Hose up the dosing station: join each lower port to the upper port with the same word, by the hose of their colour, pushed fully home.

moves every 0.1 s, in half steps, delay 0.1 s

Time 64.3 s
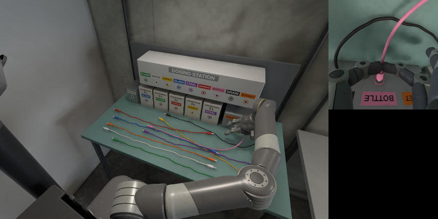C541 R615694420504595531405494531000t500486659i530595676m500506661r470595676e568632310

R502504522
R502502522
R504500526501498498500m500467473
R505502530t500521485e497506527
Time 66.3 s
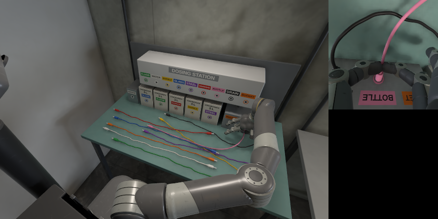C541 R615694421505595532405495530000t500486659i530595676m500506661r470595676e568633311

Rt500519487i500499501m500471477r500499500
Rt500521485m500468474
Rt500522484i500501500m500467472
Rr500501500
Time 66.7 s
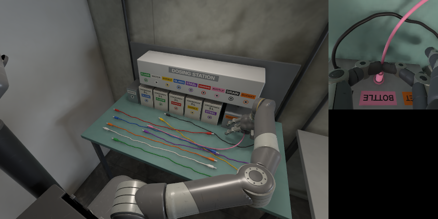C541 R616694421505595532405495530000t500486659i530594677m500506662r470593677e568633311

R499500497t500518487i500504498m500471477r500505498
R497500501t500507493i500516491m500488489r500515492
Rt500495498i500523486m500508497r500517491
R500500500t500491499i500518489m500514499r500521487
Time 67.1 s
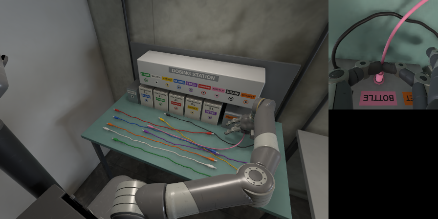C541 R616694421505595531405495530000t500485659i530603672m500507661r470602672e568632311

R501488498t500491500i500516489m500515500r500518487
R499470497i500511491r500513490e498488499
R494460493500504500500t500497500m500504500e499486493
R489462489500508500500m500499500
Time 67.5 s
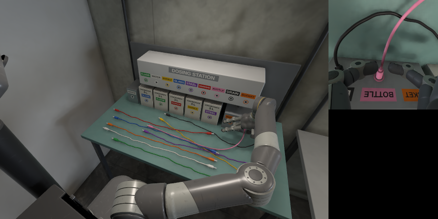C541 R615690421505595531405495531021t500477658i530622659m500522660r470623659e568630311

R481470483500516500500m500499500
R472484480500524500500t500501500
R464490478500530500500
R458494476500532500500
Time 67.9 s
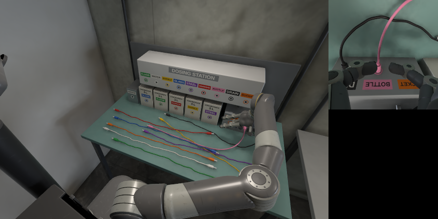C541 R610685417510595531410495544021t500477657i530625657m500521660r470625657e567626304

R454496474500534500500e496486464
R454496474500534500500e496488468
R454496474500534500500e494486472
R453498472499536502500e493482480
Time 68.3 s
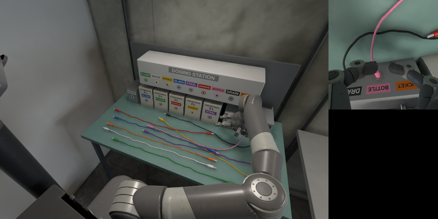C541 R601684412518594527425495566020t500477657i530625657m500521660r470625657e566623296

R455500473499536502500e492482482
R454500474500534500500e493482486
R454500474500534500500e493482491
R454500474498534499500e493482495
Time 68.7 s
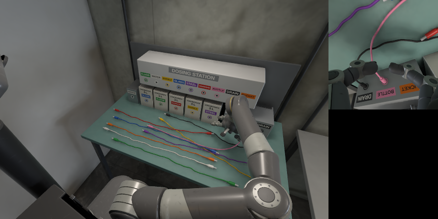C541 R590684405525594522446495584020t500477657i530625657m500521660r470625657e564619292

R454502474497534501500
R454504474499534502500
R454504474500536500500
R452504474500536500500
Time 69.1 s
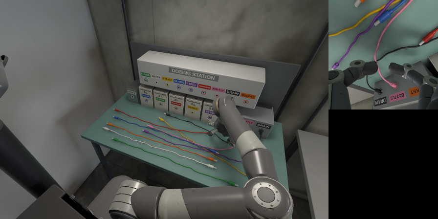C541 R580684400530594514470495595020t500478657i530625657m500521660r470625657e563615291

R452504476498534499500e498490510
R454504474497534501500
R454506474499534502500
R454508474500534500500
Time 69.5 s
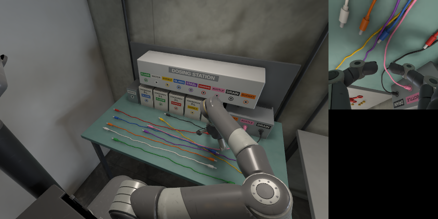C541 R571685394533594506494495600020t500478657i530625657m500521660r470625657e562613293

R454510474498534499500
R455514477497534501500
R461522479499530502500e506510518
R468530482500526500500e509518515
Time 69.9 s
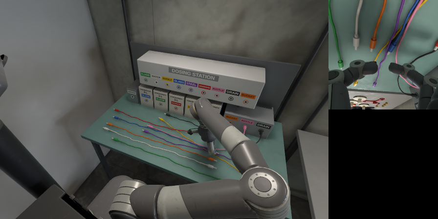C541 R560688388534594496524495597020t500478657i530625657m500521660r470625657e562612296

R479536487500518500500e507518514
R490538494497508501500e508520512
R494528498
R498514499500500500500
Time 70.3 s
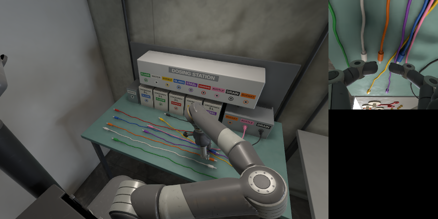C541 R556696386533594492534496594020t500478657i530625657m500521660r470625657e564615299

hold
hold
R500502500
R498516499
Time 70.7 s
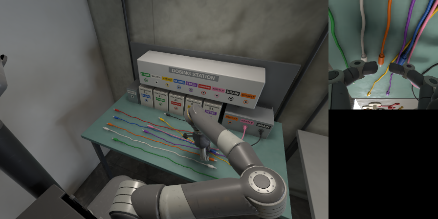C541 R556697386533594492534496594020t500478657i530625657m500521660r470625657e564616299

R496532498
R496540498
R496538498
R499532497e508524501
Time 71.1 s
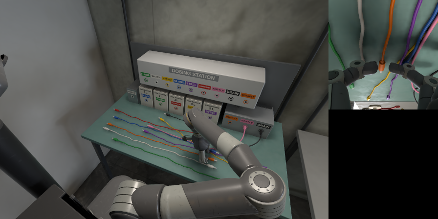C541 R555704385533594492534496594020t500478657i530625657m500521660r470625657e565619300

R500522500
R498512499
hold
hold
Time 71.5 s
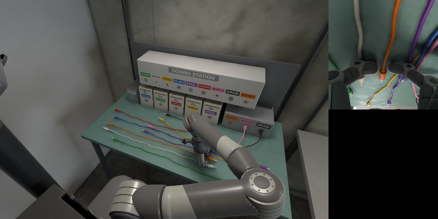C541 R555708385533594492534496594020t500478657i530625656m500521660r470625657e566622300

R500502500t500499501
hold
hold
Rt500504501m500495500
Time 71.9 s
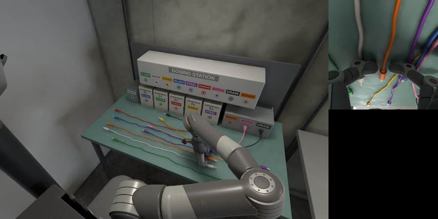C541 R555708385533594492534496594020t500478657i530625656m500521660r470625657e566622300

hold
Rt500504500m500495500
Rt500504500m500495500
Rm500495500
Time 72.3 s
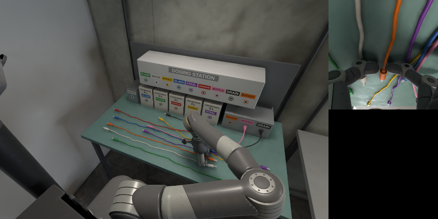C541 R555708385533594492534496594012t500481658i530625656m500516660r470625657e566622300

Rt500503500m500495500
Rt500504500m500495500
Rt500504500m500495500
Rt500504500m500495500
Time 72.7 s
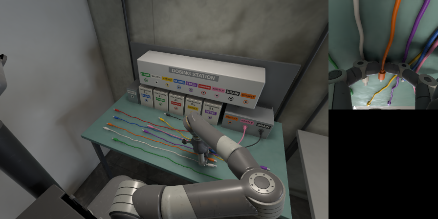C541 R555708385533594492534496594004t500484658i530625656m500511660r470625657e566622300

Rt500504500m500495500
Rt500499500m500494500
Rt500503498i500499501m500494496
Rt500512493i500494505m500482488r500497503
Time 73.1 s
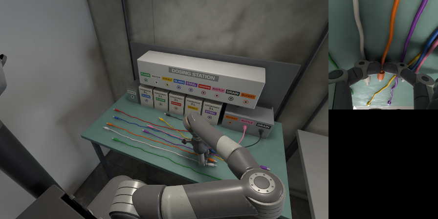C541 R555707385533594492534496594001t500484658i530625656m500508661r470625657e566622300

Rt500519488i500493506m500473478r500493506
Rt500521486i500493506m500470475r500492507
Rt500520487i500492506r500492506
Rm500470476r500492506
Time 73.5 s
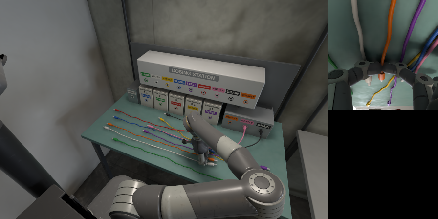C541 R555708385533594493534495594000t500486657i530623659m500507660r470618663e566622300

Ri500492506r500492506
R490502502i500492506r500492505
R475498509t500520487r500493505
R459496515497500501500i500492506r500496502
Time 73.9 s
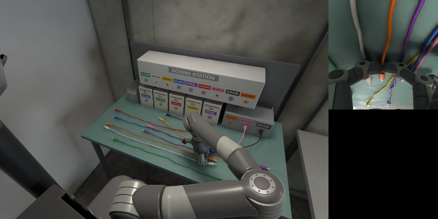C541 R554707386533594493535495594000t500486657i530619661m500507660r470608670e566622302

R450494520i500492506r500496502e499500545
R451488519i500492505m500469475r500500499
R462478514i500492505
R476468510i500492505
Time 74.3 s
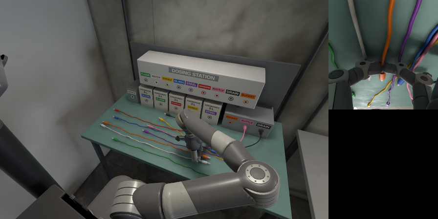C541 R544705390533594493535495594000t500487657i530611667m500507660r470600675e565620309

R491462505t500518489i500492505m500472479r500506496
R499468502t500515491i500492505m500476483r500504498
R500484500t500511494i500492504m500481488r500503498
Rt500510494i500491504m500483489r500504497
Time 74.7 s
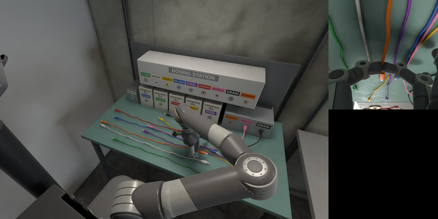C541 R542698391533594492534496594000t500486658i530602672m500507661r470602674e564616310

R500500500i500492504r500503498
Rm500483489r500499500
hold
Ri500500501
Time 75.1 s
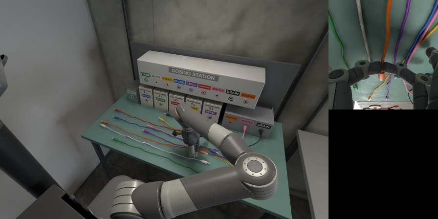C541 R542698391533594492534496594000t500486658i530594676m500507661r470605672e564616310

Ri500501500r500497501
Rr500496502
Rr500496502
Rr500496502
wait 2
Rr500498500
